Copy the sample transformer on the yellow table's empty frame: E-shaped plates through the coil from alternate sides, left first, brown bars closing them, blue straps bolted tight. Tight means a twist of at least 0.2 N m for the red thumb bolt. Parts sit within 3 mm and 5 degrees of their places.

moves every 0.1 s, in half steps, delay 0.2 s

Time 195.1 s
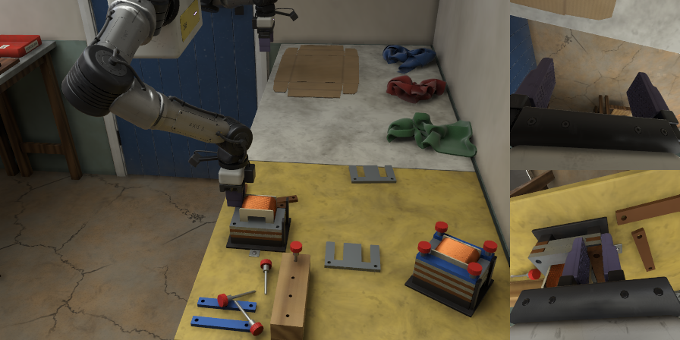C533 R481686501500600500517500599019e424590469 L504658703500600500487500401094e449627762

R502500499500500500509
hold
hold
hold
hold
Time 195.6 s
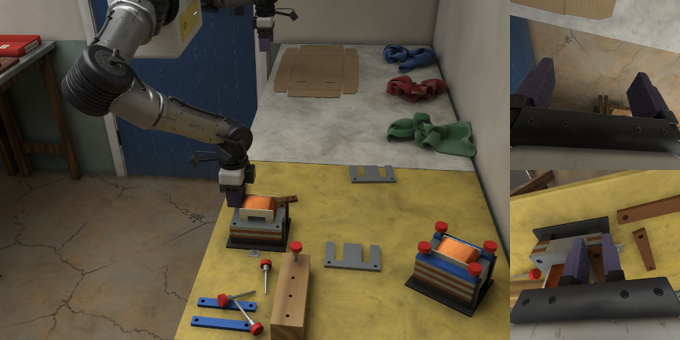C533 R481686501500600500517500599022e424590469 L504658703500600500487500401094e449627762

hold
hold
R496496502
R490490502
R481480502
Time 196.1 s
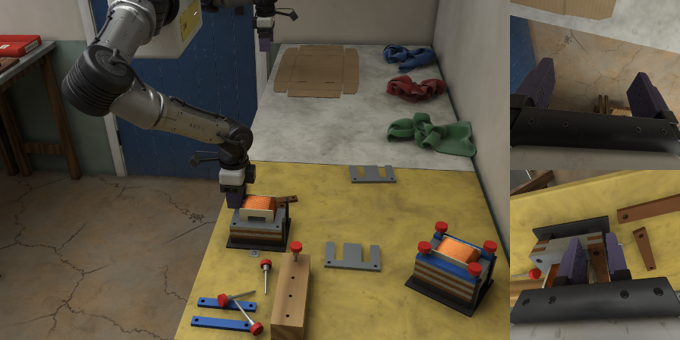C533 R481686501500600500517500599028e424590469 L504658703500600500487500401094e449627762

R477470502500496500522
R480458505501490502500
R492450506499482503500
R514448511500474504500
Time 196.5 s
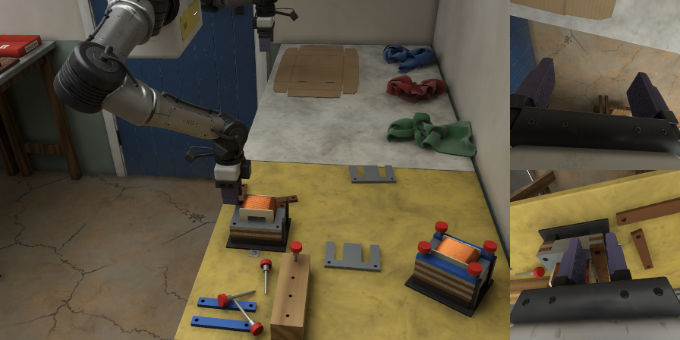C533 R478681502500600500515500599028e418587469 L504658703500600500487500401094e449627762

R537454518499466507500
R563468528499460507500
R585484536499456507500
R596494542497456508500e620528503
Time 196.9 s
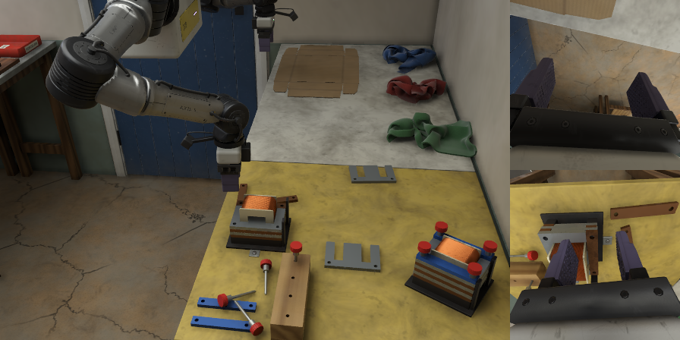C533 R482671504496600499494501600050e423588469 L504658703500600500487500401094e449627762

R601498544497456508500e628524512
R603500543496454506500e628518521
R601502544497454508500
R601504544497456508500
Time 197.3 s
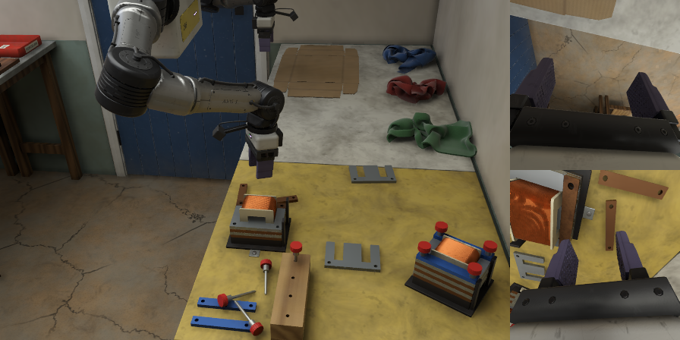C533 R502669513492600496463501593050e448593471 L504658703500600500487500401094e449627762

R601506544496456506500
R599516543495456504500
R599524543495454504500e605512558
R598534541494454505500e600518565
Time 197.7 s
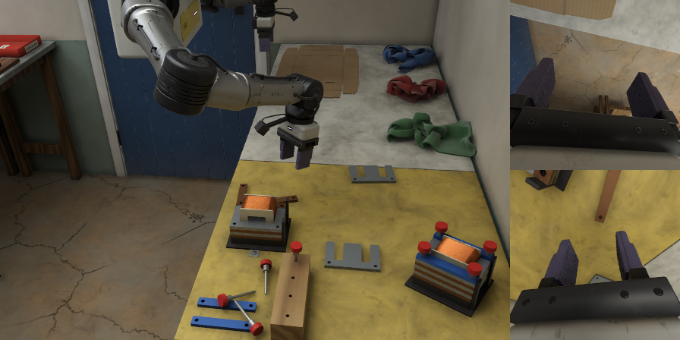C533 R523670522489599490435500576050e471597479 L504658703500600500487500401094e449627762

R598536541493454503500e593520570
R595540540493456503500e584524574
R597540540493456503500e578524579
R597542540492456501500e571526584
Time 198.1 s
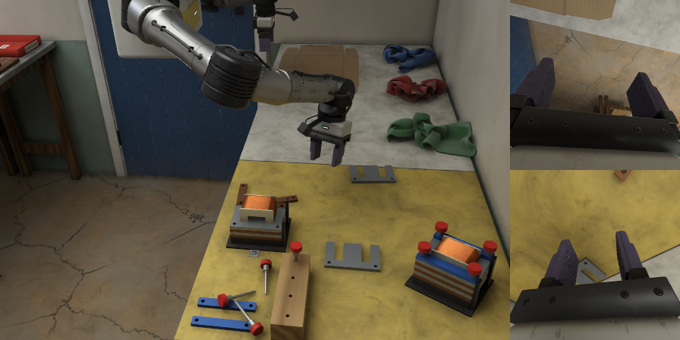C533 R543677531489598482414500551050e491601494 L504658703500600500487500401094e449627762

R595542540494456501500e566526588
R586538536494458501500
R575532530494464501500
R553524520495476498500
